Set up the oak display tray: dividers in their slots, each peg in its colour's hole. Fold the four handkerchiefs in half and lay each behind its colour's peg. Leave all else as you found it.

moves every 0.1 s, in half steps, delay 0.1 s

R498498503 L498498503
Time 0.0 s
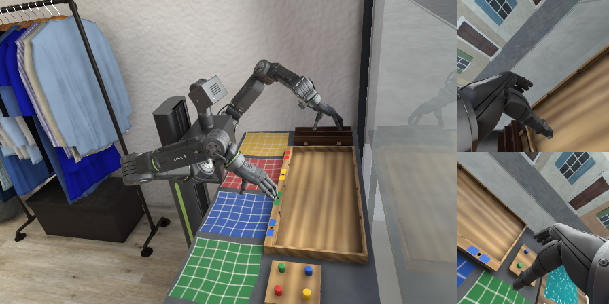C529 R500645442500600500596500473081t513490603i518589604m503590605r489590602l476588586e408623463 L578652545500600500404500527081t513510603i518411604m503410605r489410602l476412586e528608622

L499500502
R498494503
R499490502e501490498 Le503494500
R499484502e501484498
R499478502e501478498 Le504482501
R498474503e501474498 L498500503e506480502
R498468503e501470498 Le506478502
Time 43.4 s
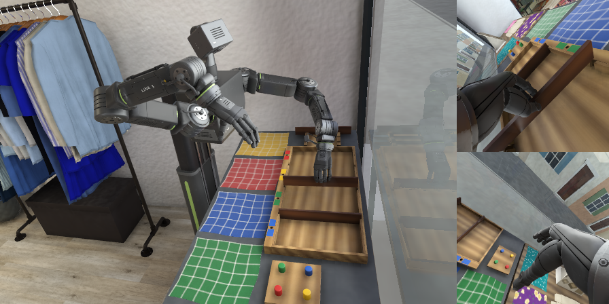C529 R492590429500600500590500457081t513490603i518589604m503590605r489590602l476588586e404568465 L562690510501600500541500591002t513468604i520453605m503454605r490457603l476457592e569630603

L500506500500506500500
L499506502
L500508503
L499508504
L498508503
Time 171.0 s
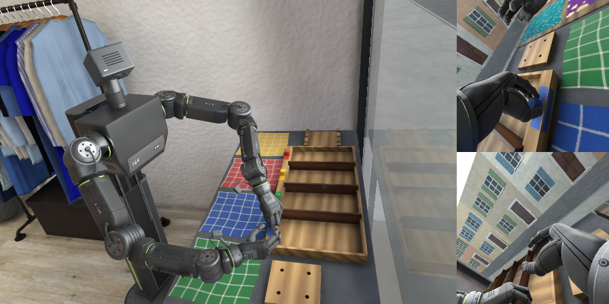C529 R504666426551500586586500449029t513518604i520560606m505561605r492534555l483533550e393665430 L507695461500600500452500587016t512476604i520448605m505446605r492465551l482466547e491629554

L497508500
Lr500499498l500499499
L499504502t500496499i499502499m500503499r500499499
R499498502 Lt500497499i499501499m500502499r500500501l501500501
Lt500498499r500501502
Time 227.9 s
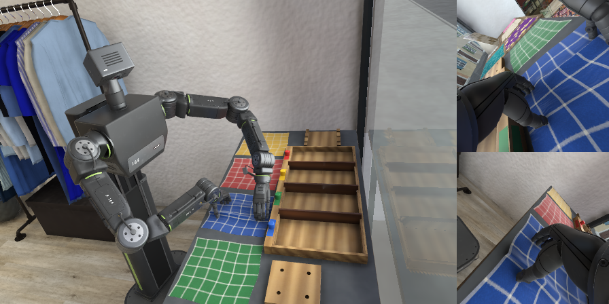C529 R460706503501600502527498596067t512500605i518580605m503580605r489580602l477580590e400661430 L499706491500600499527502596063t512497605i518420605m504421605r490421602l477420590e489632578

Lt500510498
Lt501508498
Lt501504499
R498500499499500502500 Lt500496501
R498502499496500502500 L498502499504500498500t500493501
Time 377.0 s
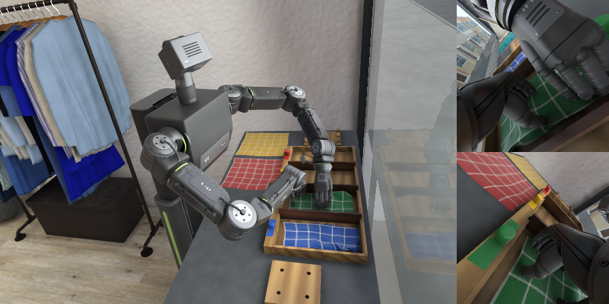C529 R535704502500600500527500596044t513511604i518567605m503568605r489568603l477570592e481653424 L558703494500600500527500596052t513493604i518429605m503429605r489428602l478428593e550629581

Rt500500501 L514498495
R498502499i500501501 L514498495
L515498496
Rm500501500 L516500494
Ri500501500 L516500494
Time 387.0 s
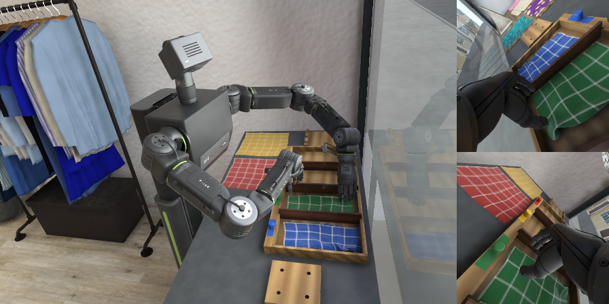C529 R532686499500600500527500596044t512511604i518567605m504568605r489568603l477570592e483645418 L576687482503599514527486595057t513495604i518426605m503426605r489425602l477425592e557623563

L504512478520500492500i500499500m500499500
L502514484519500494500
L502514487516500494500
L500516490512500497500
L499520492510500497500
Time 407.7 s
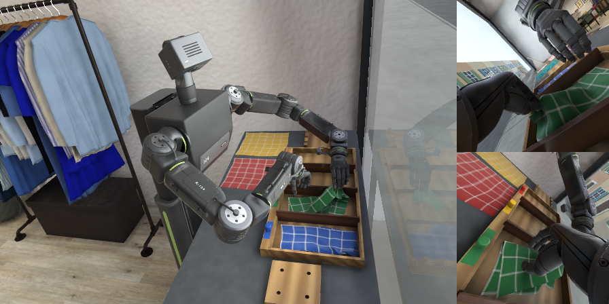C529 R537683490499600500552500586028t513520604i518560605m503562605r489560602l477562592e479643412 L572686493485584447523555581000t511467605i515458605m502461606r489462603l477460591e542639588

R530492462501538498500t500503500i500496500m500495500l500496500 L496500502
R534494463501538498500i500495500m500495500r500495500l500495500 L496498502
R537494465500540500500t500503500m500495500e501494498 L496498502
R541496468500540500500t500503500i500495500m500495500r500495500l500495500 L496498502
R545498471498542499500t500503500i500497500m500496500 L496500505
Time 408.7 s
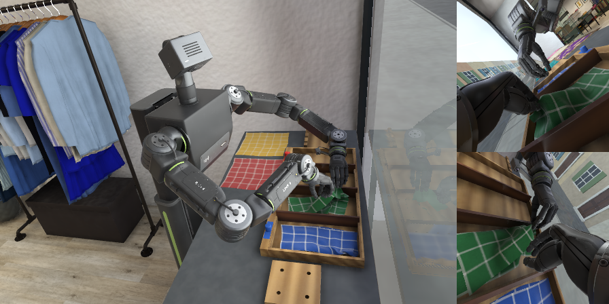C529 R556682477499600500589500546007t513529604i518548605m503548605r489548602l476550592e481643415 L571686494485584447523555581000t511467605i515458605m502461606r489462603l477460591e541639589

R548516481498538499500t500504500i500495500m500495500r500495500l501494500 L495498504
R542518486498532499500t500504500i500495500m500495500r500495500 L495498504
R538526495500526497500t500504500 L495498504
R533536502500520497500t499504500 L493498503
R529544511500514497500t500503499i500496499m500499499 L493498503e496508502
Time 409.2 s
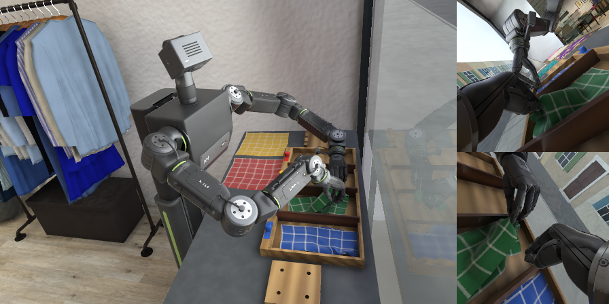C529 R565686474499600500597501524000t513534605i518543606m503542605r489542602l477544592e485645421 L571686495485584447523555581000t511467605i515458605m502461606r489462603l477460591e541639590

R524548515498510499500t501508497i499494498m500498499 Le494510501
R517548517500508500500i499495498
R513544517500506500500t500504499i499497499m500499500
R510542517 L497498500
R507538515t501504499
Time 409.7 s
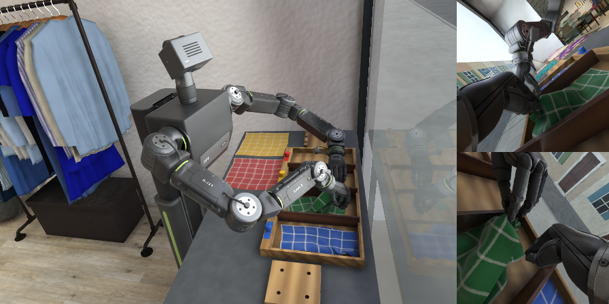C529 R570696477499600500599501517000t512534604i517542605m503541605r489542602l477543592e487649428 L571686495485584447523555581000t511467605i515458605m502461606r489462603l477460591e540640590

R504534515
R502528511i500497499
R501522508
R500516507
R498510503
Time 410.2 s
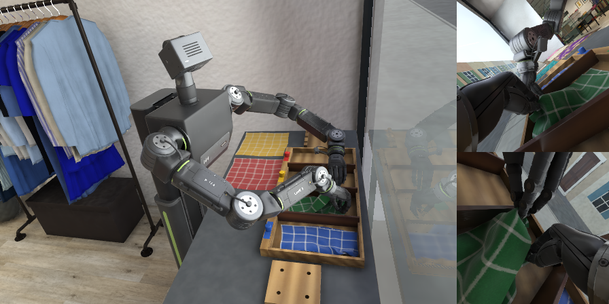C529 R572702479499600500599501517000t512534604i518542605m503541605r489542602l477543592e487651432 L571686495485584447523555581000t511467605i515458605m502461606r489462603l477460591e540640590

R497508500
Re503496500
R498504499i500496498m500498499r500496500l500498500
Rt501509497i499493498m500497499l500496500
Rt502515494i499490496m500496498
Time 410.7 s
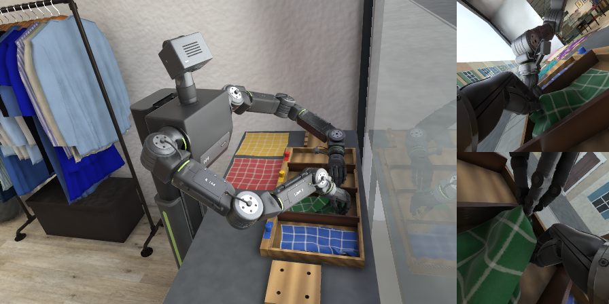C529 R572704479499600500599500517000t512535604i518542605m503541605r489540602l477542592e487651432 L571686495485584447523555581000t511467605i515458605m502461606r489462603l477460591e540640590

hold
hold
Rm501496498
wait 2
R496500499t503513495
R497500498500502500500
R500500497
R502500494500504500500i498491496
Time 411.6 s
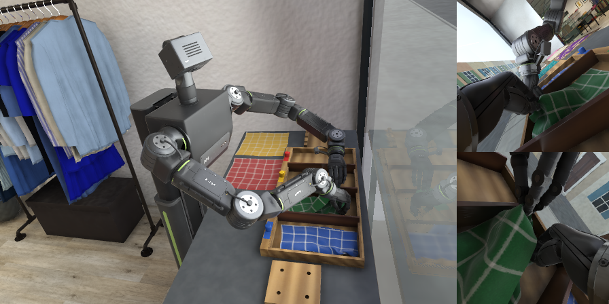C529 R572704479499600500599501516000t512538604i519541605m503540605r489538602l477539592e487651432 L571686495485584447523555581000t511467605i515458605m502461606r489462603l477460591e540640590

R503500492
R504500491500506497500
R507500490500506497500
R507500490500506500500
R508500489500506500500
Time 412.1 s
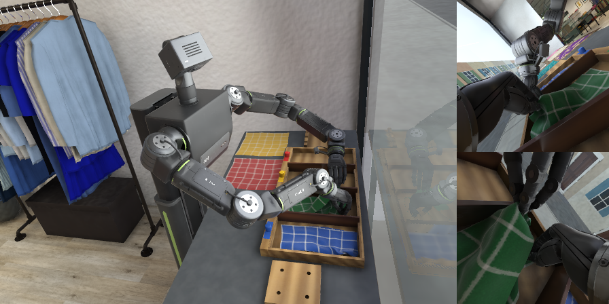C529 R573704478500600500599500513000t511538604i518541605m503540605r489538602l477539592e488651433 L571686495485584447523555581000t511467605i515458605m502461606r489462603l477460591e540640590

R508500489500508500500
R508500489500508500500
R508500489500508500500
R508500489500508500500
R509500487498508499500
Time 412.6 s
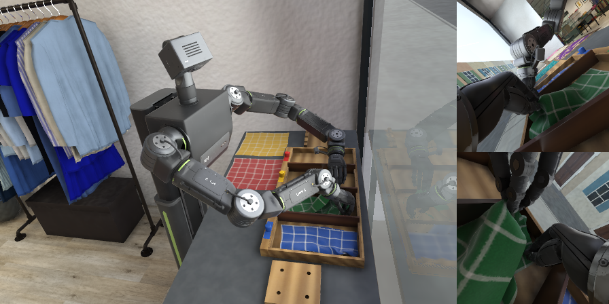C529 R575704476499600500600500508000t511538604i518541605m503540605r489538602l477539592e488650434 L571686495485584447523555581000t511467605i515458605m502461606r489462603l477460591e540640590

R509500487498508499500
R509500487500508500500
R509500487500508500500e508488503
R508500489e510484500
R508500489501506498500e510482500
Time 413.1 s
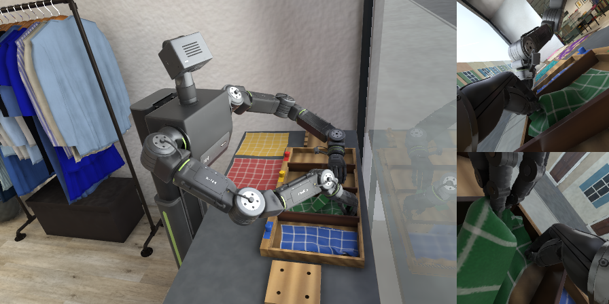C529 R577704473499600500600501503000t511538604i518540605m503540605r489538602l477539592e490649434 L570686495485584447523555581000t511467605i515458605m502461606r489462603l477460591e540640590

R507500487501506498500e510484500
R507500487500506500500e509484501
R507500487500506500500m500497499e512484501
R508500489500506500500e510484503
R508502489e510486503
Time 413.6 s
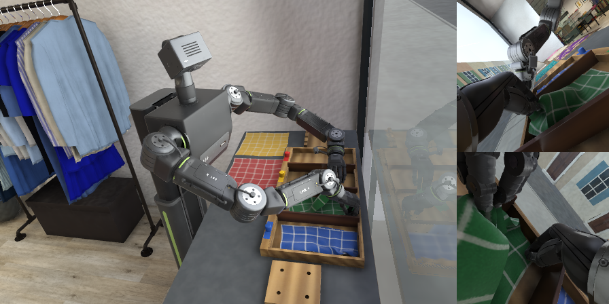C529 R579704472500600500600500499000t512537604i518541605m504537604r489538602l477539592e491646434 L570686496485584447523555580000t511467605i515458605m502461606r489462603l477460591e540640590

R505502489
Rr500501500
hold
hold
hold
hold
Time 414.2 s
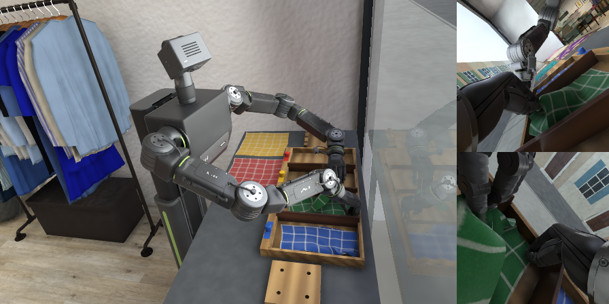C529 R579703472501600500600499498000t512537604i518541605m504535604r490536601l477539592e492645434 L570686496485584447523555580000t511467605i515458605m502461606r489462603l477460591e540640590

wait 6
Rt501505499i499497499m500505501r499505501l500502500
Rt500501499i499500500m499506501r500506501l500504500
Rt501509496i499493497m500502500r499502502l499500500
Rt502515494i498489495m500501500r499502502l500499500
Rm500501500
Rm500501500
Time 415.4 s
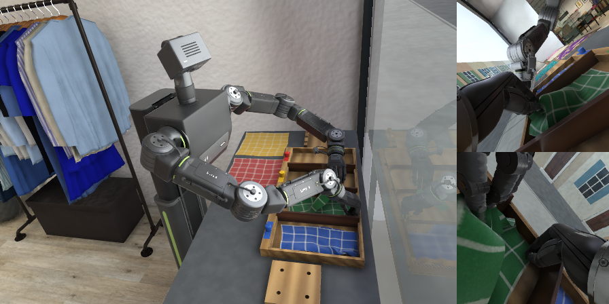C529 R579703471501600500600499497000t512536604i515543605m504534603r490536601l477540592e492645434 L570686495485584447523555580000t511467605i515458605m502461606r489462603l477460591e540640590

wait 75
R501500498
R499496502
R498492503
R496488502
R495478504
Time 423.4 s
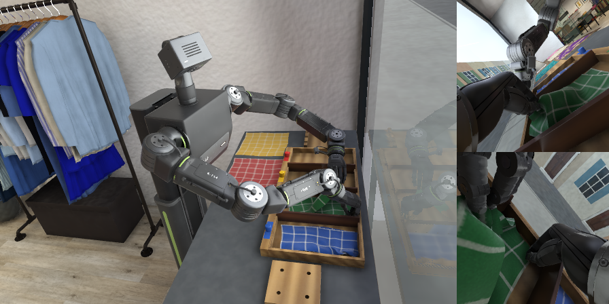C529 R579703472500600500600500497000t512537604i514543605m504535603r490537601l477540592e492645433 L571686495485584447523555581000t511467605i515458605m502461606r489462603l477460591e540640590

R493470503
R492462501500498500500i502487495
R488458499500496500500t502510496i503492497m500502500r500504500l500501500
R486456499t501502499i503496499m499504501l500504500
R481456499500494500500t500500499i502497499
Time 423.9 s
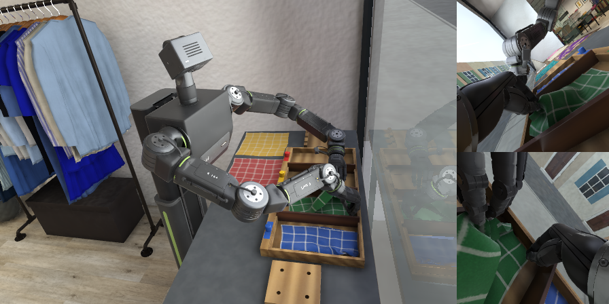C529 R578697472500600500600500498000t512538604i517544606m504538604r489540602l477541592e492642430 L571686495485584447523555581000t511467605i515458605m502461606r489462603l477460591e540640590

R477456498500492500500t500500499
R472454497500490500500t500501499
R464454496500488500500 L497498498503500500500
R453456493500486500500
R444458492500484500500e477482449
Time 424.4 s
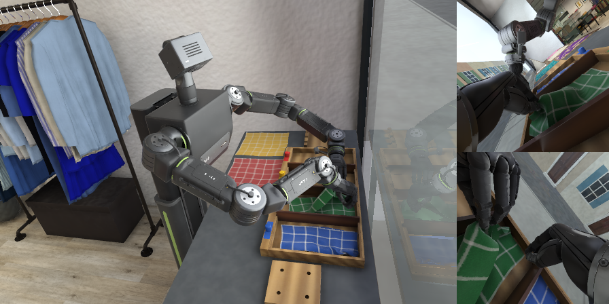C529 R573688472501600500600499504000t513537603i519544606m503540604r489542602l477544592e489640423 L571686495485584448523554581000t511467605i515458605m502461606r489462603l477460591e540639590

R439462493500482503500 L498498496501500498500
R437472499500482503500 L498498496504500498500
R437482506500480503500 L497498493507500497500
R436492513502480501500 L499500487512500497500
R433496518500480500500 L501500478516500494500
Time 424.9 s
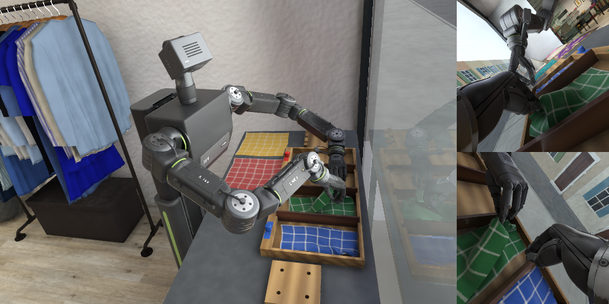C529 R562682471500600500599500517000t513537603i519544606m503540604r489542602l477544592e484638414 L571686495486585450523552582000t511467605i515458605m502461606r489462603l477460591e541639590

R432500522500482500500 L502502470519500494500
R434500524500482500500 L503502465519500494500
R438500524502482501500m500501500 L503504462519500494500
R441500524500482503500 L504504461520500492500
R446502523e488500489 L504504461523500492500
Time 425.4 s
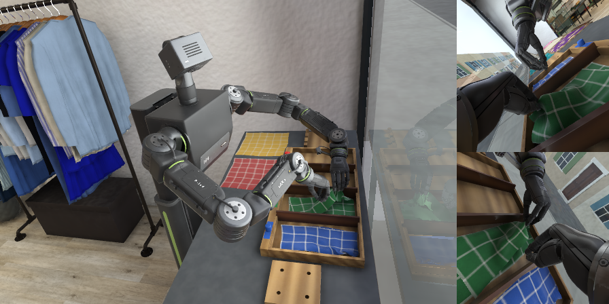C529 R549682476501600500596499529000t513537603i519544606m503540604r489542602l477544592e479640409 L572688489489591461525540588000t511467605i515457605m502461606r489462603l477460591e545637584

R453506520t500501499 L504506461526500492500
R459510520 L503510462527498493500
R464512519 L501512464529498491500
R470516518 L501514464526500492500
R473516517 L500512466523500492500
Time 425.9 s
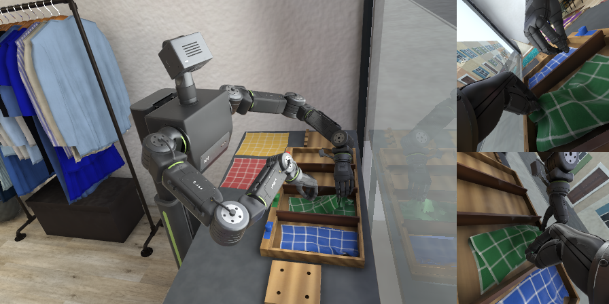C529 R541684480500600500594500533000t513537603i519543606m503540604r489542602l477544592e477641409 L573690482493597478526523594000t511467605i515457605m502460606r489462603l477460591e550635575

R477518515 L501512468520500492500
R481516513 L500512473519500494500
R487510511 L500508480514500495500
hold
hold
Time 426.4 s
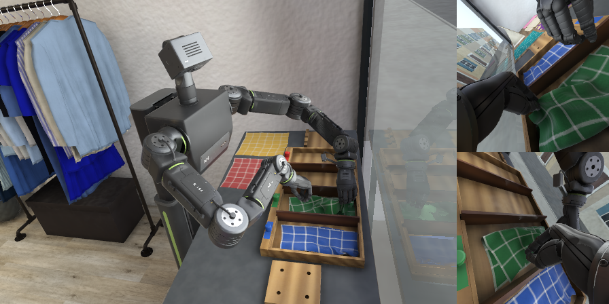C529 R537687483500600500594500533000t513537603i519543606m503540604r489542602l477544592e476644410 L574693477497600491527510596000t511466605i515457606m502460606r489462603l477460591e553633567

hold
hold
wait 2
L498502499
L498506496503500500500
L498510496504500498500
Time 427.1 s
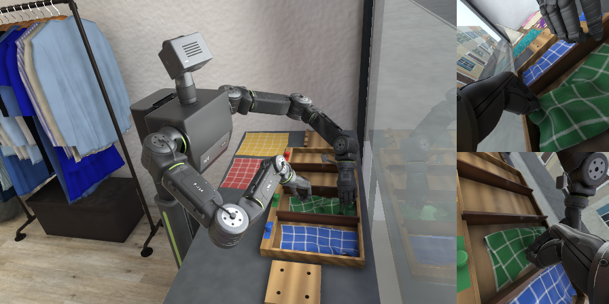C529 R537687483499600500594501533000t513537603i519543606m503540604r489542602l477544592e476644410 L574693476498600492527509596000t511466605i515457606m502460606r489462603l477460591e553634567

L498512496506500499500
L498514496507500497500
L498516496507500497500
L498516499507500497500
L497516500e504498488
